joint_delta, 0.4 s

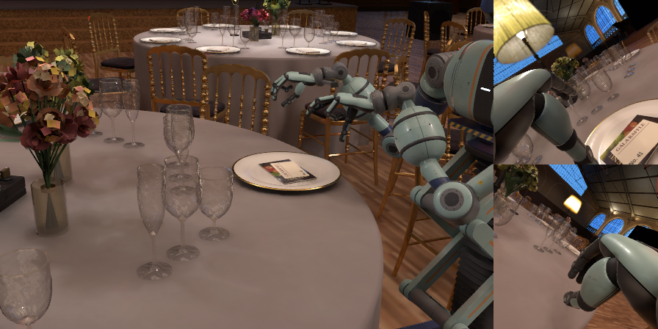R joints -4 31 53 124 40 -70 -2, 422 -602 907, 52 -22 -82, 76 -31 57, 21, tips 15 28 125, 23 64 125, 6 65 126, -10 40 66. L joints 41 -11 -63 115 162 87 -138, 457 -205 930, 53 -26 -80, -73 34 -60, 96, tips 15 13 123, 24 -106 124, 7 -106 125, -10 -40 66. Torso joints 271. Camera 1178 1093 1344, -33 -88 -34, -94 35 2

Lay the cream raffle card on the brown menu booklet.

done
